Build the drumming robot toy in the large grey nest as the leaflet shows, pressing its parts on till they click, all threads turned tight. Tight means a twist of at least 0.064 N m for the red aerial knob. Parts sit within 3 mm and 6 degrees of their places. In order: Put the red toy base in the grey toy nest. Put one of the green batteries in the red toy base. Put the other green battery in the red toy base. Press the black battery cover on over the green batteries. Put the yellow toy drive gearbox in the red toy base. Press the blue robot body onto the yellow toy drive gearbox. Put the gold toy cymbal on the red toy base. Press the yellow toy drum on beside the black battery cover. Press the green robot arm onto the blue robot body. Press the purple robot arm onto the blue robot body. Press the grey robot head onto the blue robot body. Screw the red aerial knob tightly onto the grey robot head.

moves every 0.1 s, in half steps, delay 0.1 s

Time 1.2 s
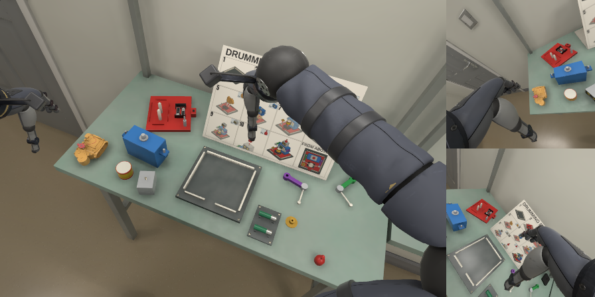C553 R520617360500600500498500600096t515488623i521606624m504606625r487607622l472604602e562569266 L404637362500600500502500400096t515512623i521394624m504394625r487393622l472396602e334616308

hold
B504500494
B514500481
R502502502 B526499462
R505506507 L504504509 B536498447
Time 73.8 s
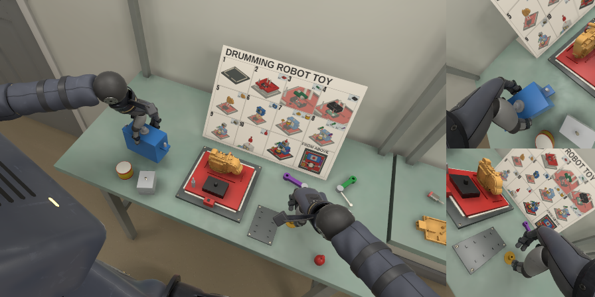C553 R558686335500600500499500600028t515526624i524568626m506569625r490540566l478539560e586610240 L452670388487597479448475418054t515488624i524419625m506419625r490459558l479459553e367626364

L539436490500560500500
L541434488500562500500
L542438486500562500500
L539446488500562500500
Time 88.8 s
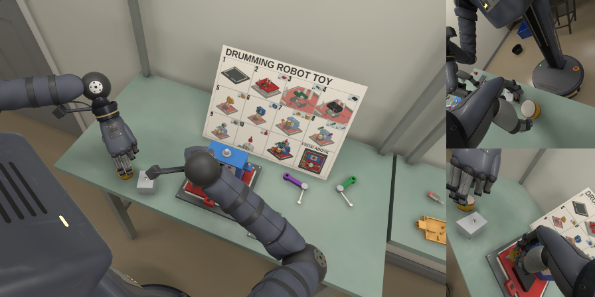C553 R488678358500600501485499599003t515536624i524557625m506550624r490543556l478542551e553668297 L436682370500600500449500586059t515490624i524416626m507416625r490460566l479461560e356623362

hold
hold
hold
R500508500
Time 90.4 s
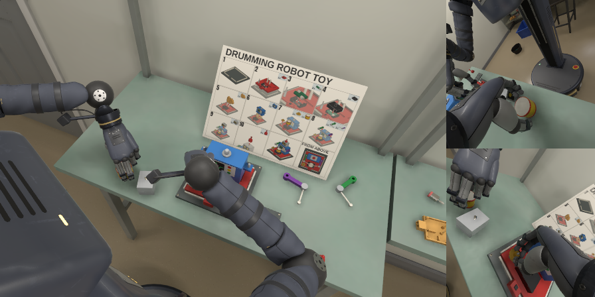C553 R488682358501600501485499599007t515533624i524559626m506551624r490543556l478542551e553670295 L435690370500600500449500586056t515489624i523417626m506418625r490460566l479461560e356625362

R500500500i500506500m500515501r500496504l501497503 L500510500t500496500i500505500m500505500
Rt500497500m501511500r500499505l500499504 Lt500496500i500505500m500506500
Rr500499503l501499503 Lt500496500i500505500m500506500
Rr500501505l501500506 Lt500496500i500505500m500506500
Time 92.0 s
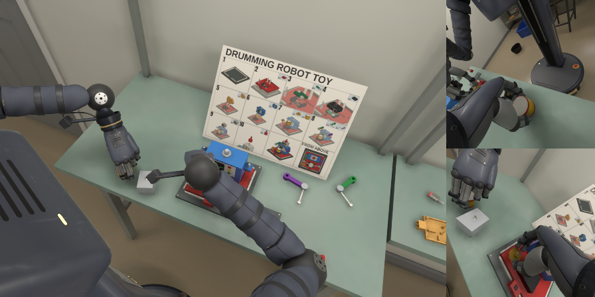C553 R488682358500600501485499599024t515527624i524566626m506566625r490540566l479539559e553670295 L436692370500600500449500586037t515481624i524429625m506429625r490460560l479460554e357626362

R534462483t500498501i500502500m500502501 L502434498r500499497l500500498
R564472464500494500500 L507406497
R590492451500488500500m500502500 L517394495500498500500t502476494i498511497m500512496l500499499e501462504
R603502444500486500500 L551412488500488500500t502473493i498513497m499514495r500499499l500499499e523466515
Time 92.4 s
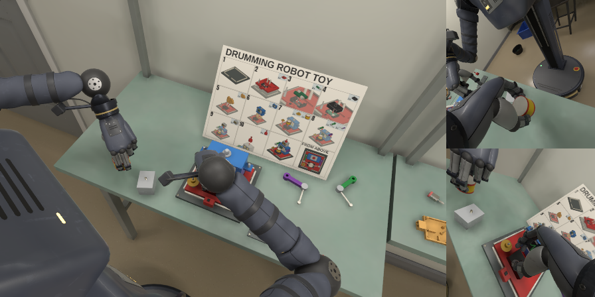C553 R498677353501600501482499598027t515526625i524567626m507568626r490540566l479540559e559667291 L436677370500600500449500586037t515481624i524429625m506429625r490459557l479460552e356622362

R605504446500486500500 L588444479500476500500t502471492e540472525
R607506455498486500500e570458378 L609472477500468498500r499499499l500499499
R610504463498488502500 L615486479500466498500m500514495r499499499
R612504470500488502500 L619494475501468496500t502472492
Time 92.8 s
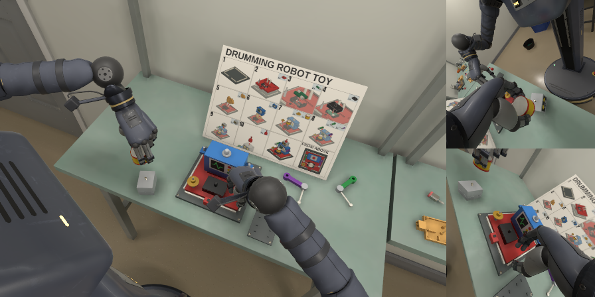C553 R521678342501600501472499596028t515525625i524568626m507568625r490540566l479540559e575661266 L455666366500600501434500575036t515480624i523429625m505429625r490458556l478459551e363616367

R615506477500486500500 L619500475501468496500
R617506487500486500500 L619502475503466496500
R616506499500486500500 L619504477502466498500e587478522
R613506515500486500500 L617508477503468496500e597472516
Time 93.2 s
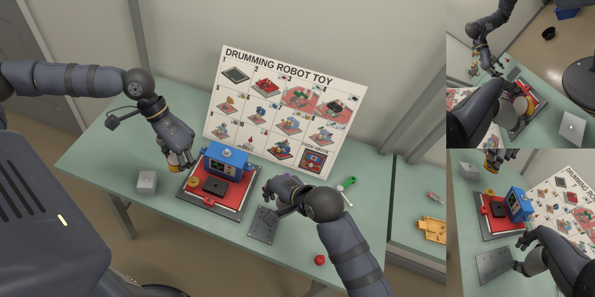C553 R548679338500600501462499592028t515525625i524568626m507568625r490540566l479540559e583646242 L483666360501600502416500555036t515480624i523429625m506429625r490458556l478458551e386612374

R613506527500486500500 L611516478503468496500e596476509
R609506537500486500500 L590530482503474496500e583494505
R608504542500486498500 L566542489500482498500e561504502
R604504552500488498500 L534546495
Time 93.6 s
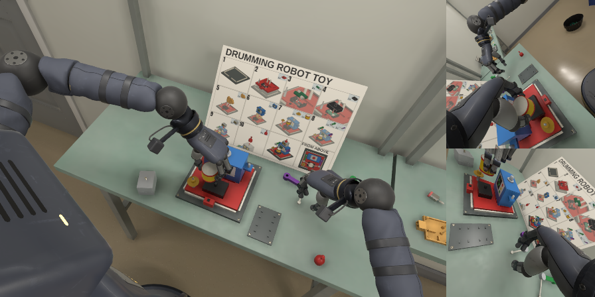C553 R569680344499600501454499589028t515525625i524568626m507568625r490540566l479540559e583646245 L501670356501600503408500540036t515480624i523429625m506429625r490458556l478458551e400609375

R600504559500488498500 L510540500
R593504564500488498500 L500524502
R587506563500488498500 L498508502502500498500
R577510554500490498500
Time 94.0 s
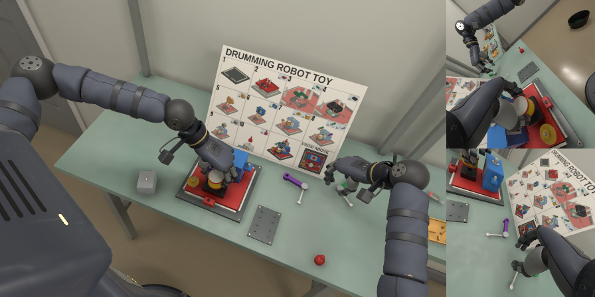C553 R590681357499600501446498584028t515525625i524568626m507568625r490540566l479540559e582649263 L504677356501600503407500538036t515480624i523429625m506429625r490458556l478458551e405612376

R561514543498492498500
R538522526
R518528514
R507522504501500496500
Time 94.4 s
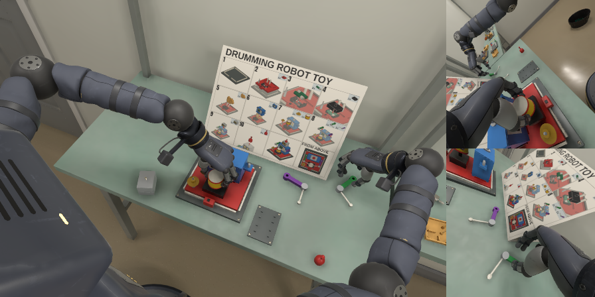C553 R601685365499600500442499581028t515525625i524568626m507568625r490540566l479540559e578645280 L504677356502600504407500538036t515480624i523429625m506429625r490458556l478458551e405612376

hold
hold
hold
L500500500
hold
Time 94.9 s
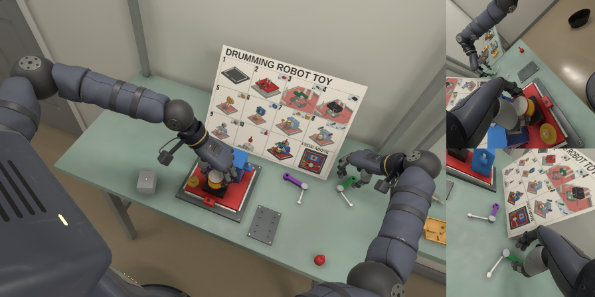C553 R602687365500600501442499581028t515525625i524568626m507568625r490540566l479540559e577646281 L504677356502600504407500538036t515480624i523429625m506429625r490458556l478458551e405612376

hold
L498504500
L498508500498498502500
L498510500
L500510500
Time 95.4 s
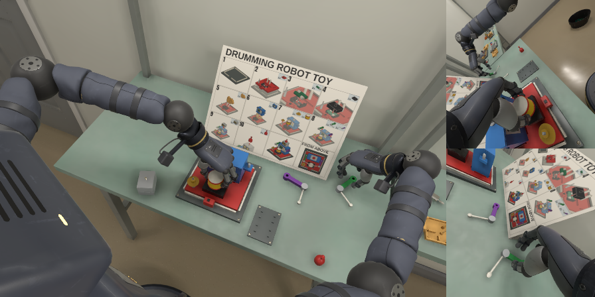C553 R602687365500600501442499581028t515525625i524568626m507568625r490540566l479540559e577646281 L504678356501600503407500537036t515480624i523429625m506429625r490458556l478458551e405613376

L500512500
L498510500
L498506500
hold
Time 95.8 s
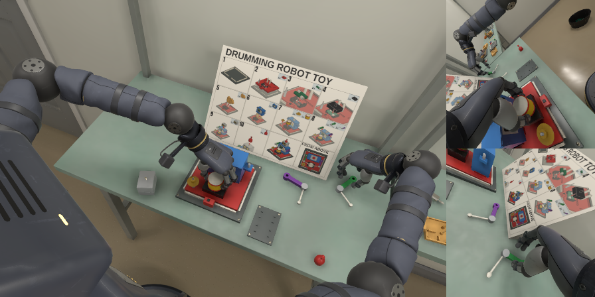C553 R602687365500600501442499581028t515525625i524568626m507568625r490540566l479540559e577646281 L504680356501600503407500537036t515480624i523429625m506429625r490458556l478458551e405614376

hold
hold
L500512500
L500524500
L498526500
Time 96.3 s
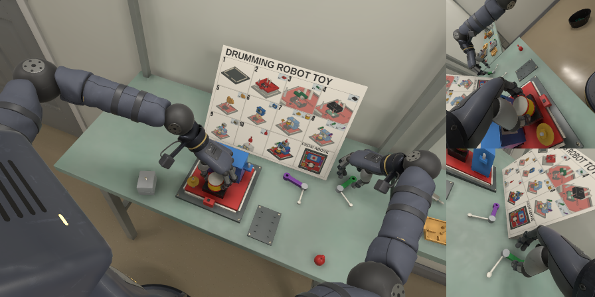C553 R602687365500600501442499581028t515525625i524568626m507568625r490540566l479540559e577646281 L504681356501600503407500537036t515480624i523429625m506429625r490458556l478458551e405615376

L498526500
L498528500
hold
hold
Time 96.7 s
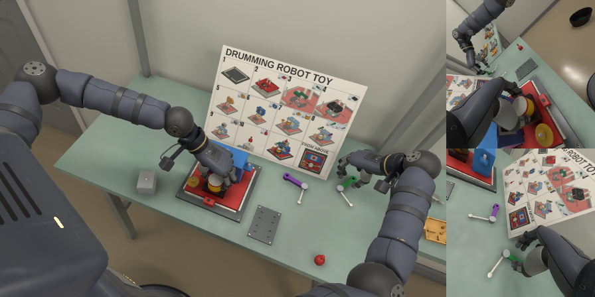C553 R602686365500600501442499581028t515525625i524568626m507568625r490540566l479540559e577646281 L504682356502600504407501537036t515481624i523430625m506429625r490458556l478459551e405616376

R502524502 L498514500t502473493m500512496r500499500e506498499
R502542500t500504500i500496500m500496501 L498502500t502480496i499509498m500509498
R502544500t500506499i499498500m500499500 L500502500t501493499i500503499m500504499
R502528502t501512497i499495499m500496499r500500498l500500498 L500502500t500501500i500499500m500499500r500501500
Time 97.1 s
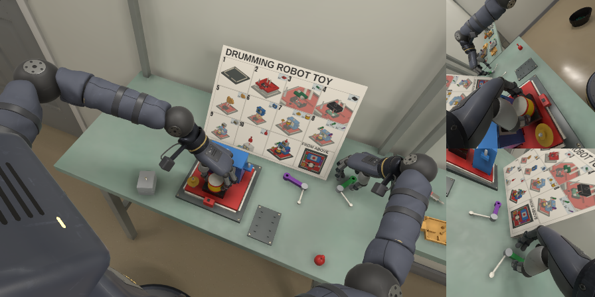C553 R602691365500600501442499581027t515526625i524567626m507568625r490540566l479540559e577648281 L504682356501600504407500537036t515481624i523430625m506429625r490457556l478459551e406615376

R498514500t500506500i500494500m500494500r500500501l500499500 Lt500502500i500498500m500498500
Ri500495500m500495500r500500501 Lt500503500i500497500m500497500
Ri500496500m500496500r500500501 Lt500504500i500496500m500496500
Rt500501500i500496500m500495500l500500501 Lt500505500i500494500m500494500r500500503l500502504
